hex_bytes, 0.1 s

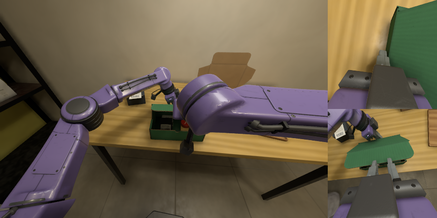R 75 247 282, 4 69 72, 100 1 -6, 30. L 79 399 489, 42 91 0, -6 3 -100, 0. Base. Head 9 40. Camera 461, 0 64 77, 100 0 0

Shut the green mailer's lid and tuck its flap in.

7A380187C7FF7C4807AF17FB7FF80A81880180AFFF800800800800800
